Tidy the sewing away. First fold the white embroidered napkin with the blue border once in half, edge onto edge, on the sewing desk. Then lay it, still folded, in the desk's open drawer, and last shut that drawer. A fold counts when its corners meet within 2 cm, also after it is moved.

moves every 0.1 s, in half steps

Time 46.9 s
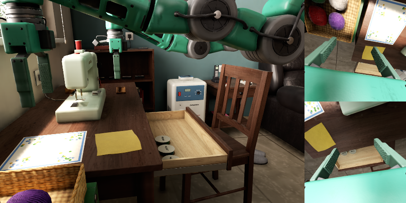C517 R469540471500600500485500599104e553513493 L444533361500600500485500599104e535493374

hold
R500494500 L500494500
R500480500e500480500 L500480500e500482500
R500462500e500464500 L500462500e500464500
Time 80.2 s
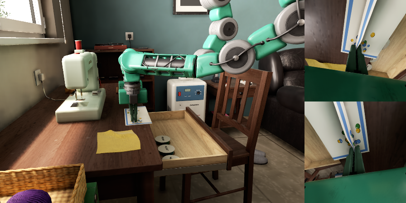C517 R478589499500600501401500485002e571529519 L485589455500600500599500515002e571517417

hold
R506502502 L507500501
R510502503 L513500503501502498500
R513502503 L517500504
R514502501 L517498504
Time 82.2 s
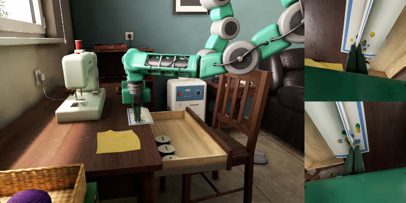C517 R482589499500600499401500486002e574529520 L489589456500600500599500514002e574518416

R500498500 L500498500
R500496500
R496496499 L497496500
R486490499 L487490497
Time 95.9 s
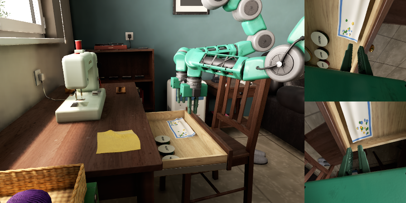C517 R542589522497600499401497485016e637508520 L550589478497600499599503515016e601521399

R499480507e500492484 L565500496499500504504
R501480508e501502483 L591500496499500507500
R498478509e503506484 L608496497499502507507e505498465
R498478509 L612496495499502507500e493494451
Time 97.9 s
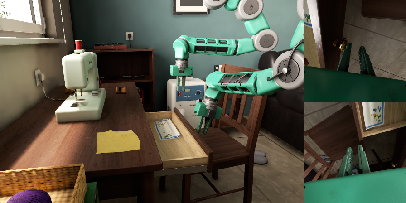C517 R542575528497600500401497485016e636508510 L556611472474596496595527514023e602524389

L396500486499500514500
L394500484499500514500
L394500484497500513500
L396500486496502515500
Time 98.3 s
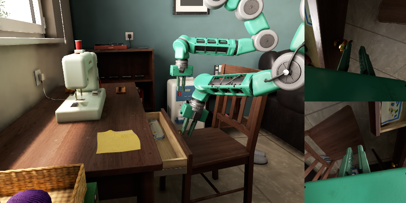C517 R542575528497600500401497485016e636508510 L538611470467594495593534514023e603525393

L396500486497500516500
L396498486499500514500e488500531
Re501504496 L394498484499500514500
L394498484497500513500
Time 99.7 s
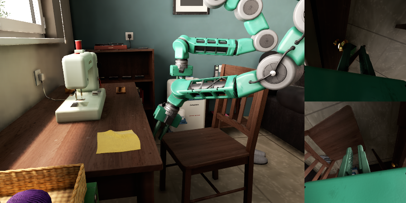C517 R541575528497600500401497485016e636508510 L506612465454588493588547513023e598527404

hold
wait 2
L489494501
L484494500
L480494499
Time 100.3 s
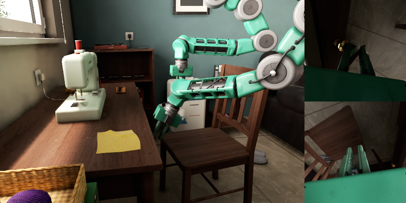C517 R541575528497600500401497485016e636508511 L506612465454589493588546513023e597527405

L476494498
L473494499
L476494498
L480494499
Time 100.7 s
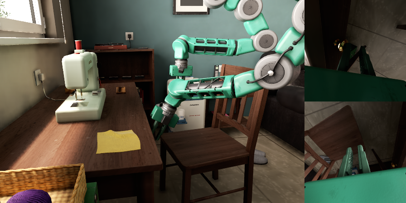C517 R541575528497600500401497485016e636508511 L502612464453588493587547513024e596527406

L486498499
L488502498
L488500498
L484500497
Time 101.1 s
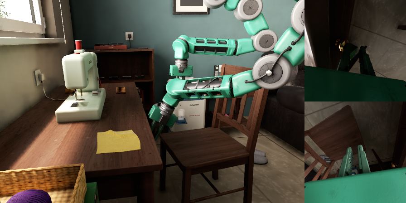C517 R541575528497600500401497485016e636508511 L501611464453588493587547513023e595527407

L480500497
L496498499
L496500499
hold
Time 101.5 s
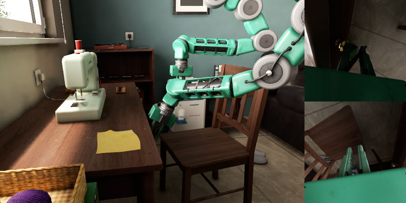C517 R541575528497600500401497485016e636508511 L501611464453588493587547513023e595527406

hold
hold
hold
L512496502
L530490504
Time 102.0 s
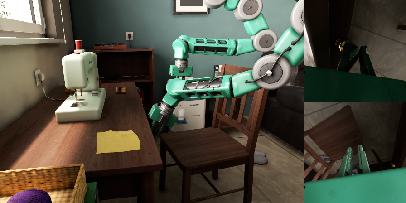C517 R541575528497600500401497485016e636508511 L501611464453588493587547513023e596527406

L558480508
L574470510
L570454512
L555442508
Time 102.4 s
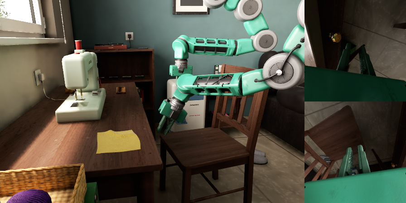C517 R541575528497600499401497485016e636508511 L512607466453588493587548513024e601526400

L541442507
L530456504
L517478504
hold
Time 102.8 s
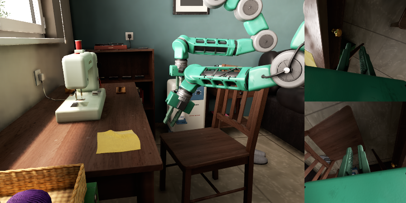C517 R541575528497600499401497485016e636508511 L520597467453588493587548513024e604524396

hold
hold
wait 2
L500498500
hold
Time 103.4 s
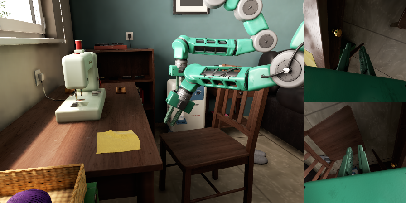C517 R541575528497600500401497485016e636508511 L520597467453588493587547513024e604524396

hold
hold
hold
hold
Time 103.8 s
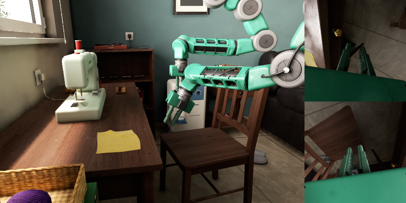C517 R541575528497600500401497485016e636508511 L520596467453588493587547513024e604524396

hold
hold
hold
hold
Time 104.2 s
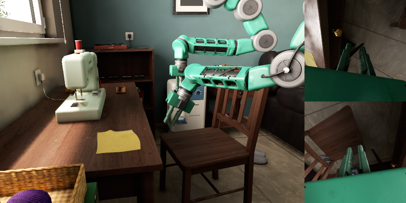C517 R541575528497600500401497485016e636508511 L520596467453588493587547513024e604524396

done
